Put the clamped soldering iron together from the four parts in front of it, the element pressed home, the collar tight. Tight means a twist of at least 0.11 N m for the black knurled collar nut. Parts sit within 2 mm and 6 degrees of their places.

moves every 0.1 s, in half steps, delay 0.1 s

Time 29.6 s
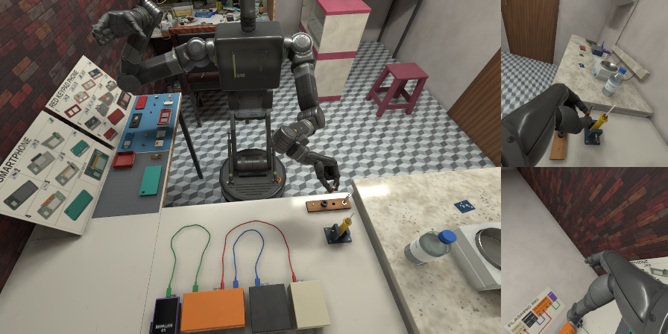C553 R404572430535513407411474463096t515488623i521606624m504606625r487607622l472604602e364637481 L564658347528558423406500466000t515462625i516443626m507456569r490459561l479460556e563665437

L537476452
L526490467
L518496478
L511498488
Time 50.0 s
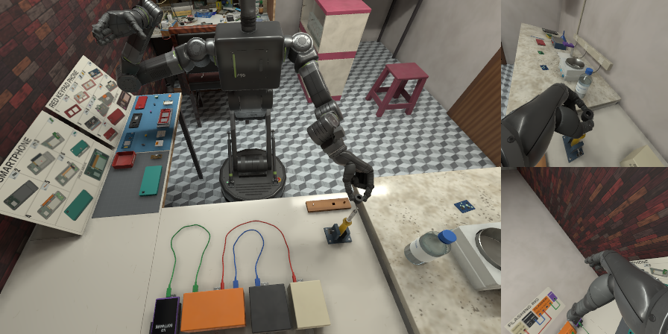C553 R404572429535513407411474463096t515488623i521606624m504606625r487607622l472604602e364637481 L575649332494557418400500507010t516471625i515435626m507457568r490459561l478460555e580659439

L501502479508500500500
L500506492510500498500t500494498i501506498
L503508497508500500500i501506499
L503514500511500500500
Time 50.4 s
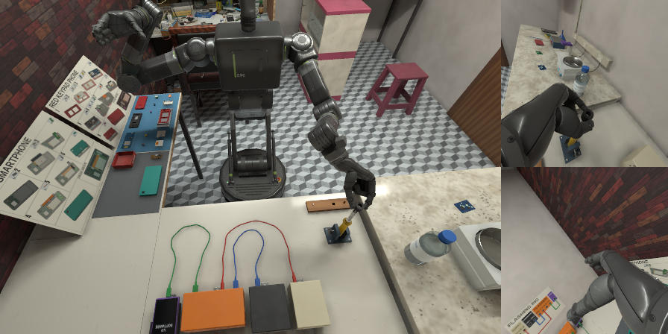C553 R404572429535513407411474463096t515488623i521606624m504606625r487607622l472604602e364637480 L575650328495562422400500507010t516471625i515435625m507457568r490459561l478460555e576654435

L503518500514500500500
L501520499514500500500t500495499
L501518499513500498500
L503516500511500500500
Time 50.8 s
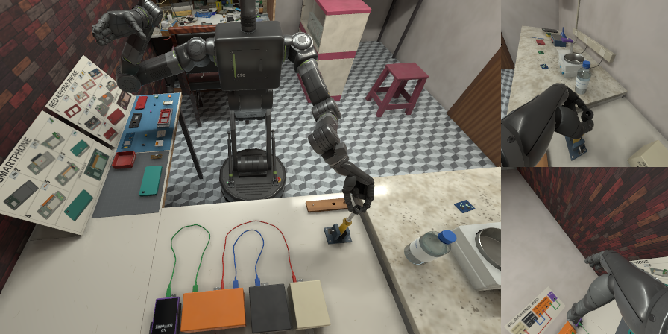C553 R404572429535513407411474463096t515488623i521606624m504606625r487607622l472604602e364637480 L575655327495570428400500507010t516471624i515435626m507457568r490459561l478460555e574652433

L503514500511500500500
L503508500514500500500
L501506499516500498500
L501502501510500498500
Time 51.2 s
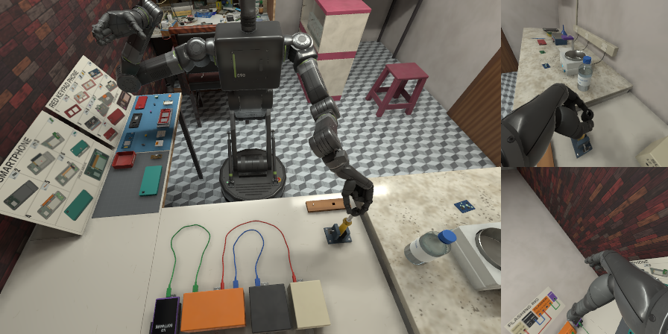C553 R404572429535513407411474463096t515488623i521606624m504606625r487607622l472604602e364637480 L575657327495575434400500507010t516471624i515435626m507457568r490459561l478460555e572650432

hold
L503500506
L503500506
L503502506493500502500
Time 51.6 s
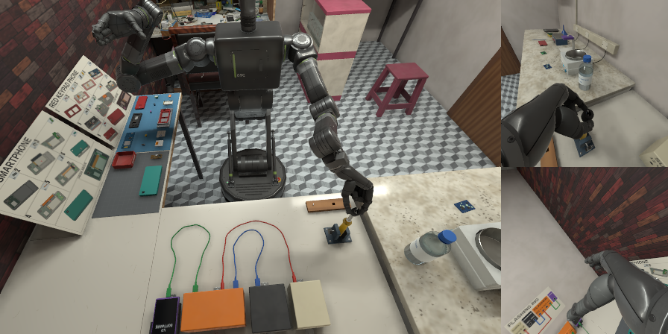C553 R404572429535513407411474463096t515488623i521606624m504606625r487607622l472604602e364637481 L575658328496577437400500507010t516471624i515435626m507457568r490459561l478460555e572649432

L503504506484500502500
L504508507473500502500
L503508506468500502500
L503510503469500504500t499494499
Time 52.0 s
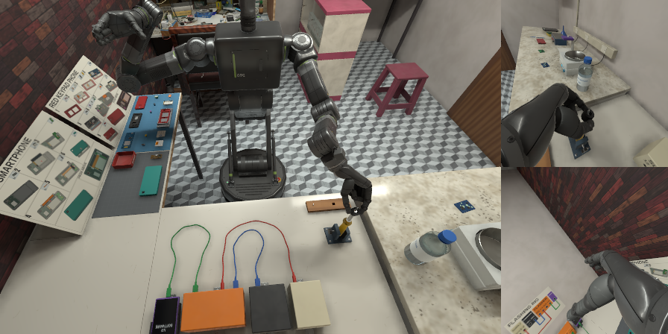C553 R404572429535513407411474463096t515488623i521606624m504606625r487607622l472604602e364637480 L575658328495566425400500507010t517471624i515436626m507457568r490459561l478460555e575656436

L503508503476500502500t499493499i501507498m500499499r500499499
L501506501487500502500r500499498l501500499
L503504500494500500500t499491498i501508498m500499498l500500498
L503504500t498492498m500500498r500499498l500499498
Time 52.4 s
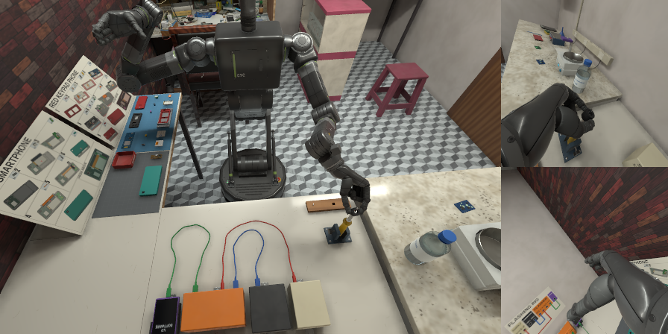C553 R404572430535513407411474463096t515488623i521606624m504606625r487607622l472604602e364637480 L575658328494557418400500507010t517471625i515436626m507456567r490458559l479460554e577661438

hold
Lm500500499
L503500500
L503494500
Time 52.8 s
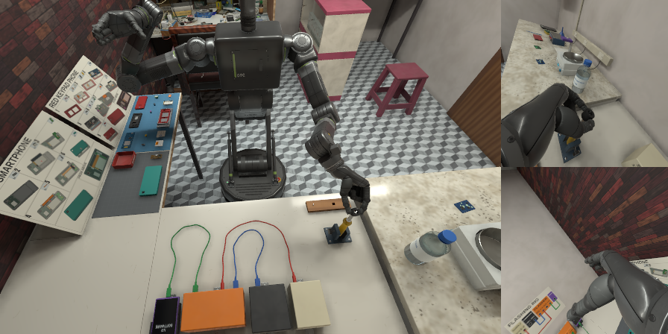C553 R404572430535513407411474463096t515488623i521606624m504606625r487607622l472604602e364637480 L575658328494557418400500507010t517471625i515436626m507456565r490457558l478459553e577661439

L501490501e507490496
L501488501t499493498i501507498e506490497
L501488501t500495499i501505499m500500501
L501490501r500501501l501501501
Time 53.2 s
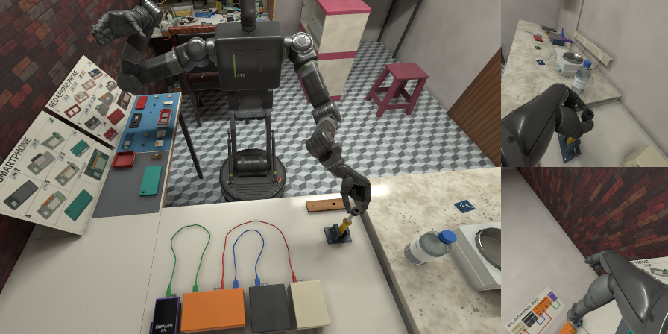C553 R404572429535513407411474463096t515488623i521606624m504606625r487607622l472604602e364637480 L575657328494557418400500507010t515471625i515436626m507455565r490457558l478459553e577659438

Lm500501502
Lr500501502l500501502
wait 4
L503496503
hold
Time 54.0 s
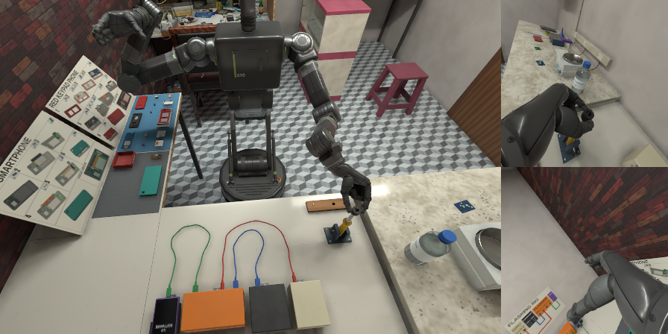C553 R404572429535513407411474463096t515488623i521606624m504606625r487607622l472604602e364637480 L575656328494557418400500507010t515471625i516435626m507457567r490459560l478460555e577659438

hold
hold
L501498501504500501500
L503498500508500500500
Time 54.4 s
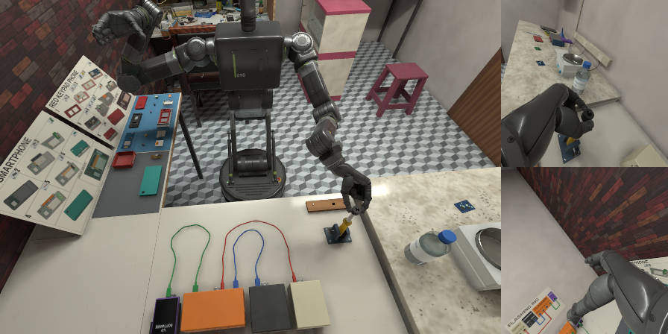C553 R404572429535513407411474463096t515488623i521606624m504606625r487607622l472604602e364637480 L575656328494558419400500507010t515471625i516435626m507457567r490459560l478460555e577659438

L501498499511500500500
L500500500511500500500
L501500501513500501500
L503500500513500501500t502494498i500505498m500500501
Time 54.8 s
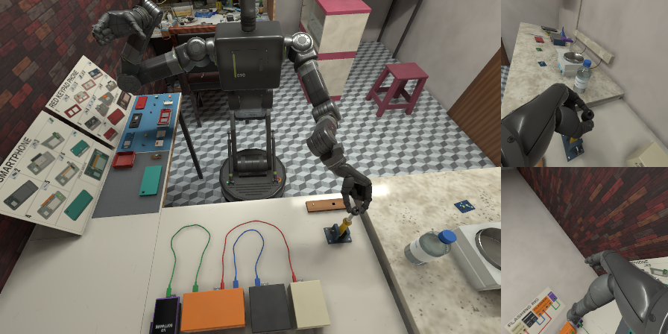C553 R404572429535513407411474463096t515488623i521606624m504606625r487607622l472604602e364637480 L575656328494563423400500507010t515471625i516435626m507457567r490459560l478460555e576657436

L503500500511500500500
L501498499508500500500
L503500500511500500500
L503502500516500498500t499495499
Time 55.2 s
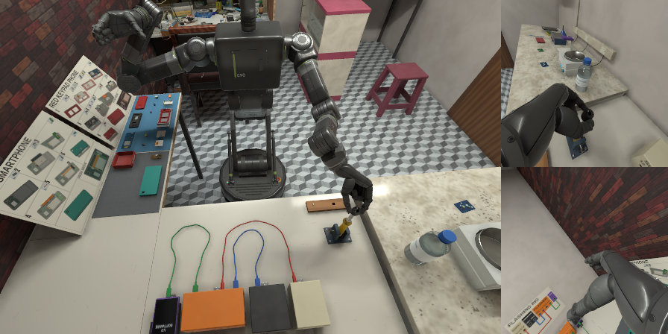C553 R404572429535513407411474463096t515488623i521606624m504606625r487607622l472604602e364637480 L575657328494570429400499507010t517470624i515435625m507457568r490459560l478460555e574653434

L501502501
L501502501
L503502506
hold
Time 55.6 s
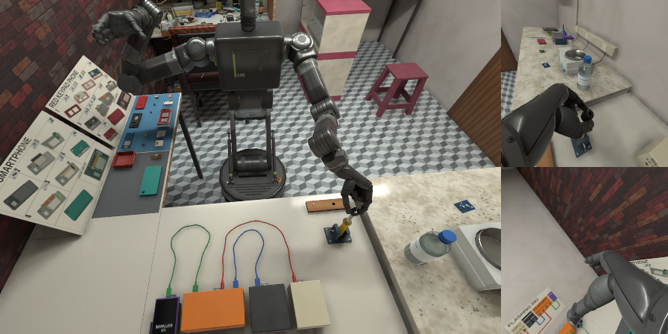C553 R404572429535513407411474463096t515488623i521606624m504606625r487607622l472604602e364637480 L575658328495573432400499507010t516471624i515435625m507457568r490459560l478460555e573651433

L504500507493500502500
L503502506484500502500
L503506506473500502500
L503506506466500504500
